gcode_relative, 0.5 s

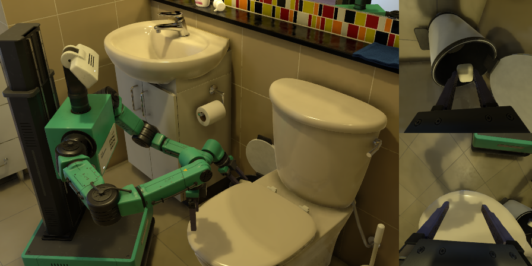R 454 -214 482, 0 0 -100, 0 100 0, 80. L 620 242 276, 59 5 -80, 38 86 33, 37. Camera 585 -1274 1457, -8 85 -52, 100 8 -3

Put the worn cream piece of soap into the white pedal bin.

T2 G91 G1 X22.6 Y11.4 Z-55.9 A0.2 B-0.2 C0.0 S58.0
